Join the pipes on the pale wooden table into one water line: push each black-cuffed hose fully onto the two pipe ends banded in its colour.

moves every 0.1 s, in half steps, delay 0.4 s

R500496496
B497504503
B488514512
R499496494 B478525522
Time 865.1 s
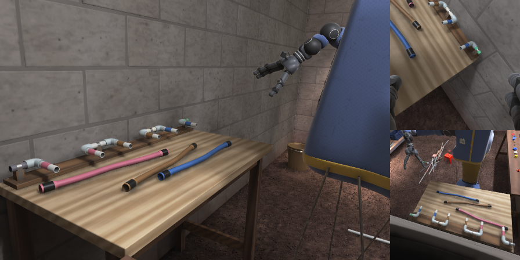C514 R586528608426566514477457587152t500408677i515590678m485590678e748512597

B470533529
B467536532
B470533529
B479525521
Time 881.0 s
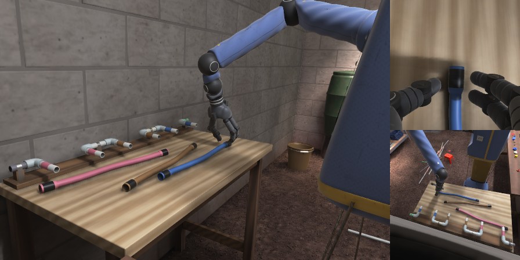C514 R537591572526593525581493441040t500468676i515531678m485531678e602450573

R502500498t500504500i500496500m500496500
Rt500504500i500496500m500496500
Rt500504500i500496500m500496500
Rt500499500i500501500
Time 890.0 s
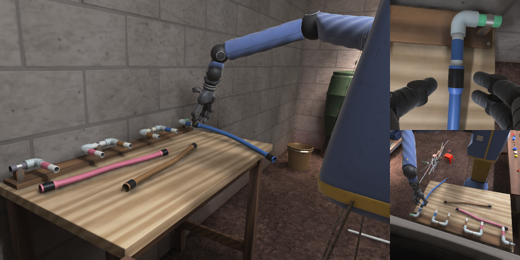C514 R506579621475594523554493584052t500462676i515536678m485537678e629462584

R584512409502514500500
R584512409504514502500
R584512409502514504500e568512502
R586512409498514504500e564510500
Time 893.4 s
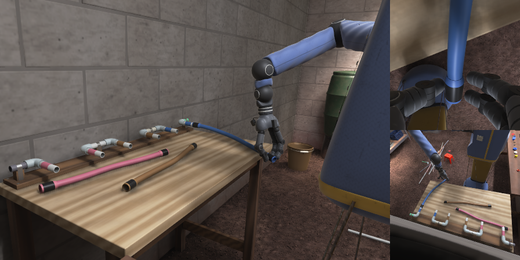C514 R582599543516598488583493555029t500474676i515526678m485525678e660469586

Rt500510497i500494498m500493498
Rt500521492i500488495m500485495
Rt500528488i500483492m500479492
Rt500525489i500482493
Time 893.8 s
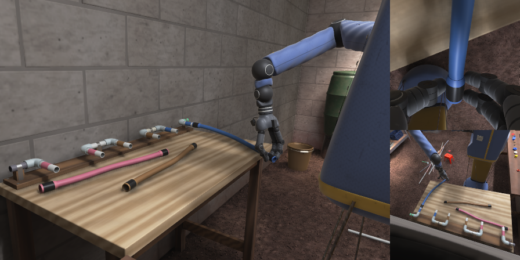C514 R582599543516598488583493555024t500476677i515522678m485523678e660469586

Ri500481493
R498494498
R492478497500504500500
R482460496500512500500e506480499
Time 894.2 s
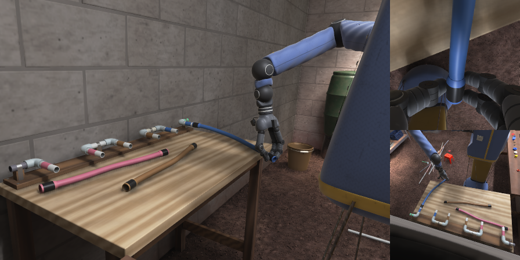C514 R582599543516598488583493555020t500479676i515521677m485522678e660469586

R466440495500522500500e496470496
R450430494500532500500e488468495
R434434494498542500500
R422446495496550500500
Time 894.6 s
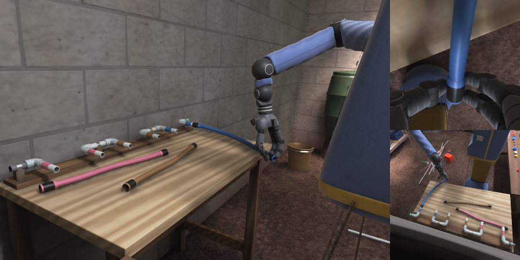C514 R581598543516598488584493554020t500479676i515521677m485522678e660468586

R420466497494554497500
R420478499494554499500
R422488501494554501500
R424490501492556501500e484516503
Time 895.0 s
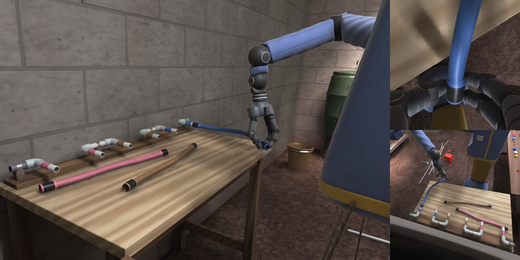C514 R574586542513598485592493538020t500479676i515521677m485522678e657462585

R425492505492556501500
R427494508494554503500
R431496512493554505500
R434498514495554506500
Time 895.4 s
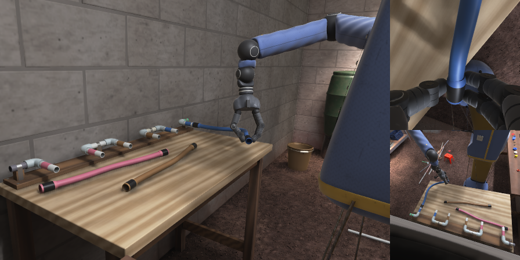C514 R554580542506597476600493495020t500479676i515521678m485522678e651463585

R434500516495556506500e506526505
R436500520497556506500
R438500525498556504500
R441502529500556504500
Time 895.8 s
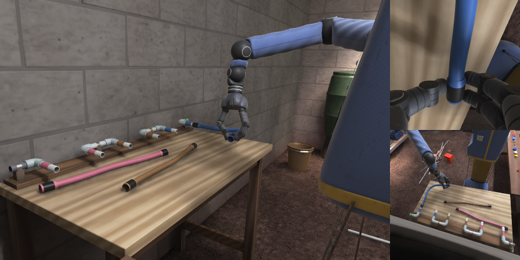C514 R539579543494595470590492457020t500479676i515521678m485522678e648467586

R443504531502556502500
R447504535502554502500e484514501
R446506537502556502500
R448506542502556502500
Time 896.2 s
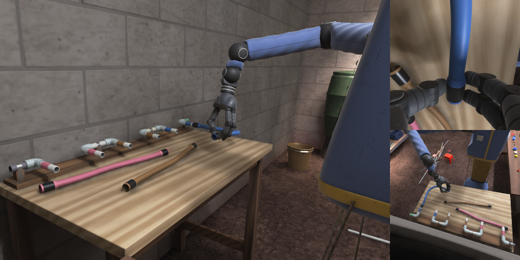C514 R525579548480594472566492425020t500479676i515521678m485522678e647472587

R452506544502554500500
R454506548502556500500
R456508548502556500500e466510499
R455506550502556500500e458506496
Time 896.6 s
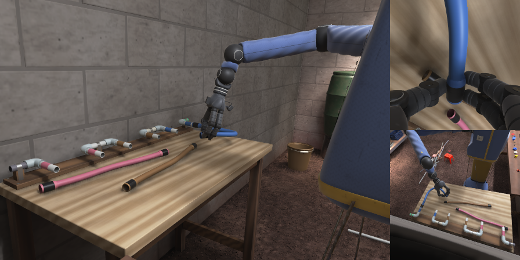C514 R512581556470594483530492405020t500479676i515521677m485522678e643475587

R455506550502554500500e456510496
R460508549502552500500e450512494
R466504543504544500500
R473502530504532500500
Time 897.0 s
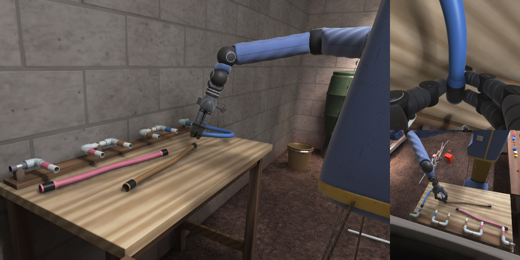C514 R502583567465594496490492401020t500479676i515521677m485522678e636478587

R487498515502518500500
hold
hold
hold
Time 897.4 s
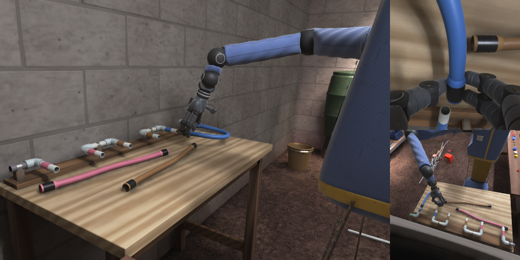C514 R493585578467594509455492411020t500479676i515521677m485522678e626479585

R500496498
R496496502
R492494503
R491494505502500502500
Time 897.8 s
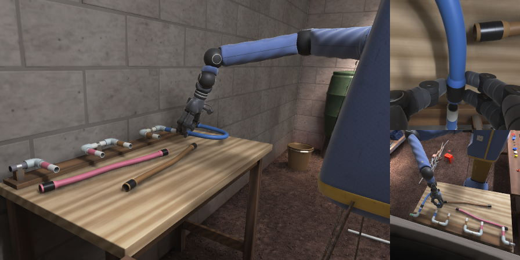C514 R491585580467594512448493415020t500479676i515521677m485522678e624479585

R491494505
R491494505
R491494505
R492496503
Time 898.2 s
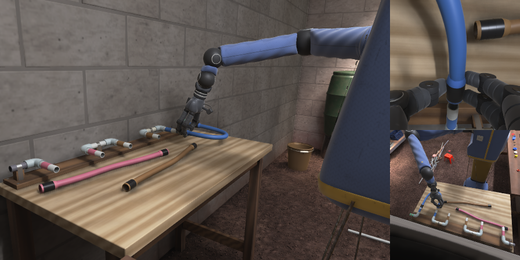C514 R490585581467594512448493415020t500479676i515521677m485522678e623479585

R490496503
R490496503
R492496503
R492496503
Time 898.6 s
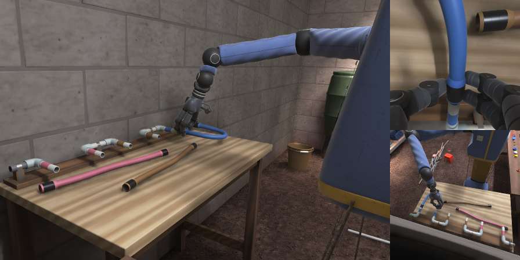C514 R489584582466593513448493415020t500479676i515521677m485522678e622479585

R490496503
R490498503
R488496505
R485498509
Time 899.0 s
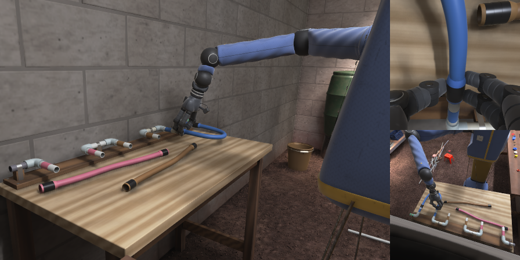C514 R487584583466593513448493415020t500479676i515521677m485522678e621480584

R483498511
R498498498500500500500
R505498494
R504494496502502502500
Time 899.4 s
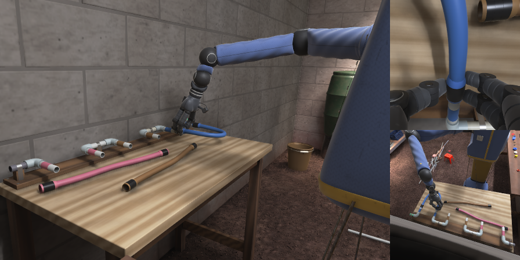C514 R486584584467593513448493415019t500479676i515520677m485522678e619480584

R502492496
hold
hold
hold
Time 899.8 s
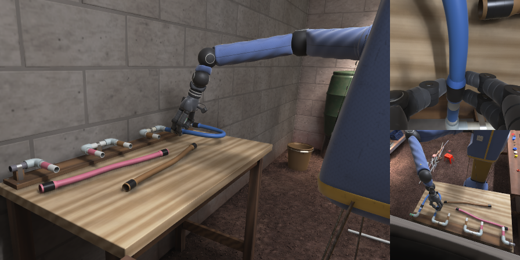C514 R485585584467594512448493415019t500479676i515520677m485522678e619480584

hold
R498494500
R494494503
R490494505
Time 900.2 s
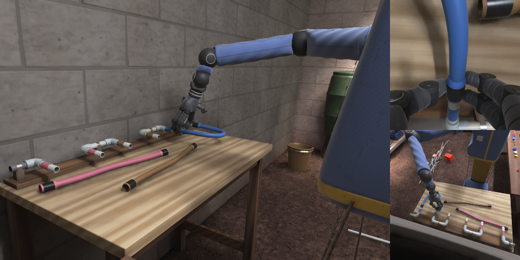C514 R485585584467593513448493415019t500479676i515520677m485522678e619480584

R488494505
R485494507502500502500
R483494509
R483494509
R483494509
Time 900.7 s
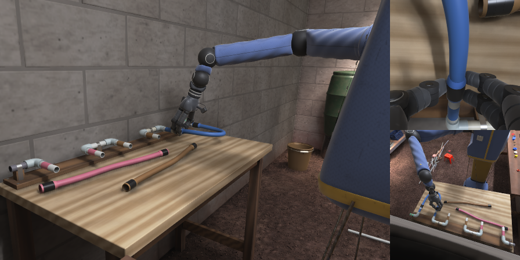C514 R484585585467594512448493415019t500479676i515520677m485522678e618480584

R481492510
R479492512
R475492514
R473492516
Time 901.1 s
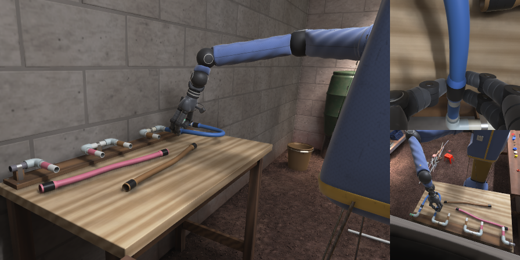C514 R483585586467594512448493415019t500479676i515520677m485522678e617481584

R473492516
R500496498500500500500
hold
hold
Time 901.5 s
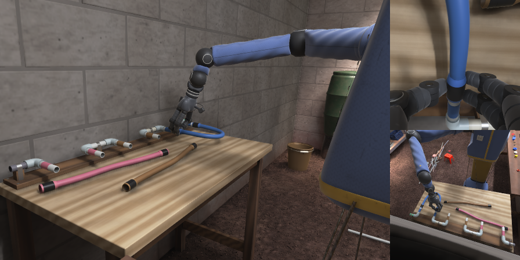C514 R481585587467594512448493415019t500479676i515521678m485522678e615481583

hold
hold
hold
R498496498
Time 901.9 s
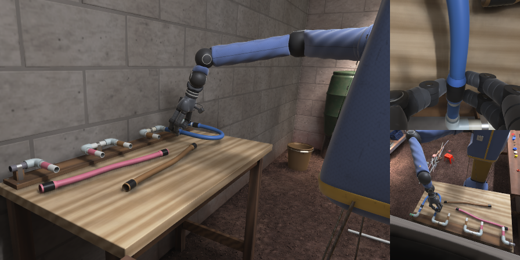C514 R481585586467594512449493415019t500479676i515521678m485521677e615481583

R503496494
hold
hold
Rt500519492i500486495m500485495
R500496496t500506498i500495499m500495499
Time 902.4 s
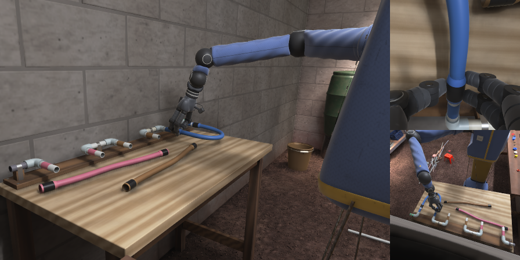C514 R482585586467594512448493415019t500479676i515521678m485521677e616481583

Rt500499500i500501500m500501500
Rt500498500i500502500m500502500
Rt500497500i500503500m500503500
Rt500497500i500504500m500504500
R500498498t500487500i500512500m500512500
Ri500512499
hold
Ri500504500
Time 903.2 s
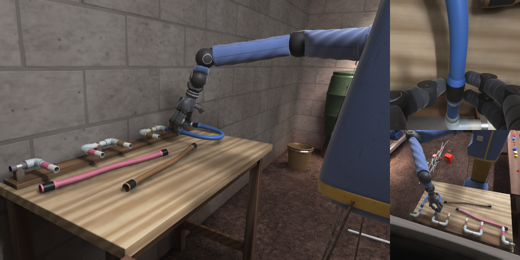C514 R482585586467594512448493415025t500476676i515523678m485524678e616481583

R500494496
R504478496
R507458495
R509456491504494496500
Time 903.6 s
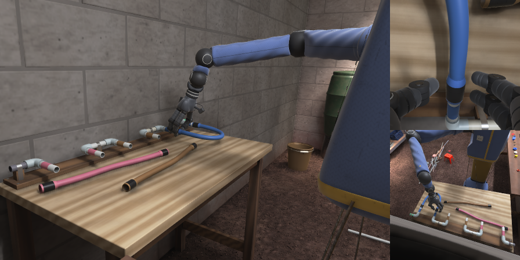C514 R482585586467594512448493415047t500465676i515534678m485534678e616481583

R509464485509484493500
R508474481513474487500e473464490
R510480477516466481500e465464487
R511484469520458478500e461464484
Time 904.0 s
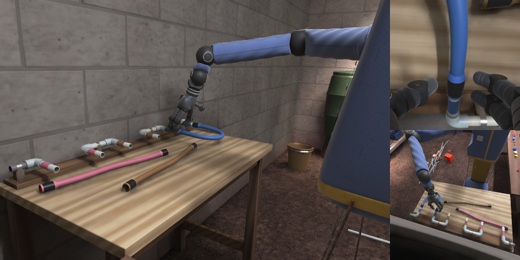C514 R482582586467594512448493415051t500463676i515536678m485536678e617480584

R515490465520454476500e457464482
R515492463520452476500
R513498463518452478500
R513500463516452477500
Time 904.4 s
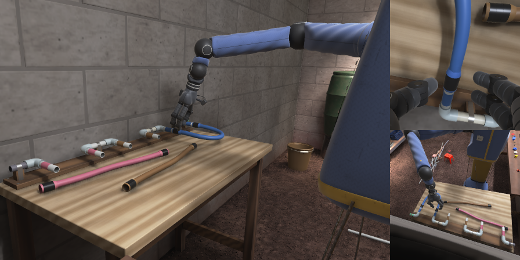C514 R484576583472595515464504407051t500463676i515536678m485536678e613472582

R513504463514452475500
R513504463512452473500
R511506463510452473500e445462469
R511506465509454471500e435444458
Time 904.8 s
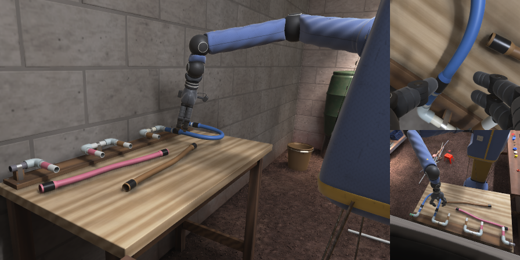C514 R488575576482596521500522402051t500463676i515536678m485536678e606465578

R511504465509454469500e430452454
R511506465507456464500e421454445
R511508469505458462500e415458438
R509506471503458462500e417472440
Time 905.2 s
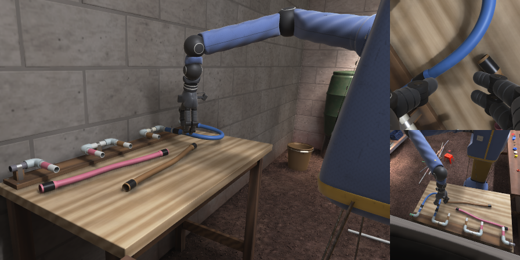C514 R491577569491596526538527412051t500463676i515536678m485536678e597459574

R511510469501460462500e423490445
R511510471501464466500e423480437
R508510475501468472500e431478438
R508510481500478480500e452494458
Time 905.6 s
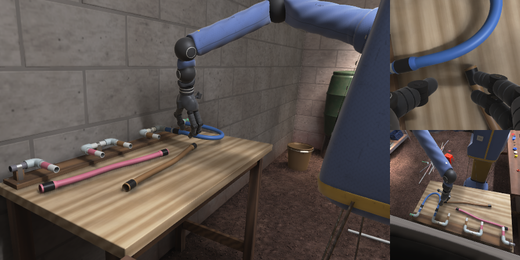C514 R493579562505595530571518431051t500463676i515536678m485536678e581447562

R507514487499486488500
R505510494
R502502498500498498500
hold
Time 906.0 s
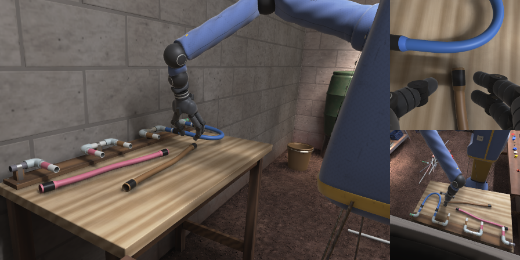C514 R496582557520592534589498454051t500463676i515536678m485536678e566442550

hold
R500510500496500502500t500503500i500496500m500497500
R503526506492500503500t500504500i500495500m500496500
R507536511491500505500t500504500i500495500m500496500
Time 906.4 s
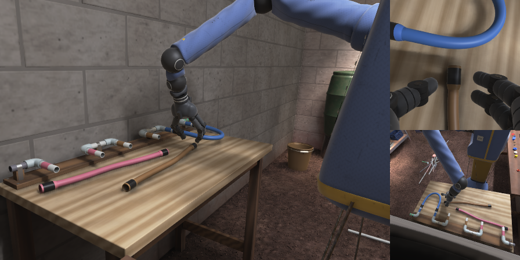C514 R497584556523591535591493459051t500463676i515536678m485536678e563442547

R509538511491498505500t500504500i500495500m500496500
R507530507494498503500t500504500i500495500m500496500
R506520505t500504500i500495500m500496500
R502510500t500504500i500495500m500496500
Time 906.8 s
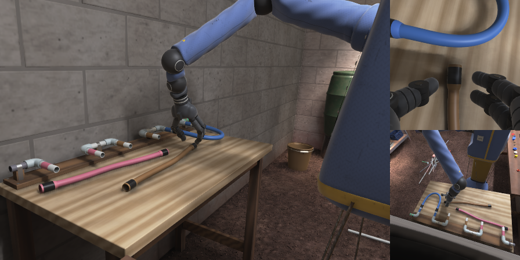C514 R497587556522592533591493460046t500465676i515533678m485534678e564445549

Rt500504500i500495500m500496500
Rt500504500i500495500m500496500
Rt500504500i500495500m500496500
Rt500504500i500495500m500496500
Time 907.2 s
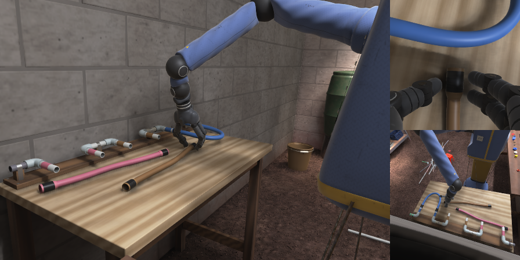C514 R498594558520594529592493461036t500470676i515528678m485529678e567449554

Rt500504501i500495500m500496501
Rt500499501i500499500m500496501
Rm500495500
Rt500499499i500500499m500494499
